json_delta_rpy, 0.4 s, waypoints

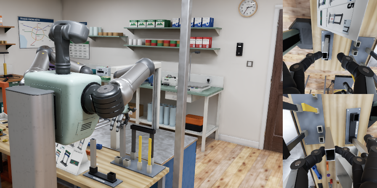R 546 61 288, -3 0 -100, -100 0 3, 13, tips 0 -16 144, 23 80 144, 0 15 146, -23 80 144. L 404 202 302, 0 -1 -100, 100 -1 0, 32, tips 0 25 145, 23 -102 129, 0 -24 147, -23 -102 129. Base. Camera -720 -921 814, 81 55 -20, 56 -83 2

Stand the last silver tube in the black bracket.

{"right": {"position": {"x": -94.4, "y": -33.1, "z": -1.0}, "rotation": {"roll": -0.1, "pitch": 0.3, "yaw": 0.0}, "grip": 0.00, "thumb": {"thumb_x": 0.0, "thumb_y": 27.2, "thumb_z": -14.9}, "index": {"index_x": 0.0, "index_y": -1.7, "index_z": 0.8}, "middle": {"middle_x": 0.0, "middle_y": -40.5, "middle_z": -26.9}, "ring": {"ring_x": 0.0, "ring_y": -1.9, "ring_z": 0.8}}, "left": {"position": {"x": -0.1, "y": -0.2, "z": -0.2}, "rotation": {"roll": -0.3, "pitch": 0.0, "yaw": 0.0}, "thumb": {"thumb_x": 0.0, "thumb_y": -0.1, "thumb_z": 0.1}, "index": {"index_x": 0.0, "index_y": -0.5, "index_z": -0.4}, "middle": {"middle_x": 0.0, "middle_y": -0.1, "middle_z": -0.9}, "ring": {"ring_x": 0.0, "ring_y": 0.3, "ring_z": -0.1}}, "base": {"forward": 0.1, "left": 0.6, "turn_left": 0.0}}
